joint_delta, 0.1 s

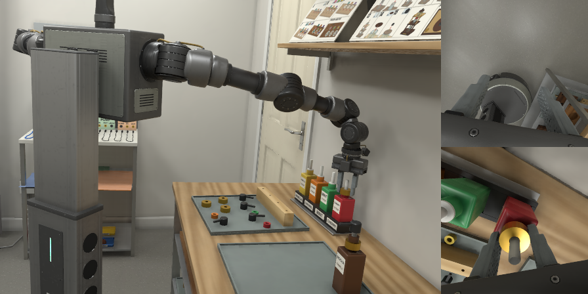R joints 78 51 -128 19 -62 40 -98, 464 -743 153, 0 0 -100, -19 -98 0, 37. L joints 102 69 -115 109 -76 0 -6, 427 484 234, 0 0 -100, 70 -72 0, 68. Torso joints 870. Base. Camera -993 -974 598, 87 44 -22, 47 -88 7

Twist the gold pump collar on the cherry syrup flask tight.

R483487522459477502775494 L500500501503500499503500 B500500500
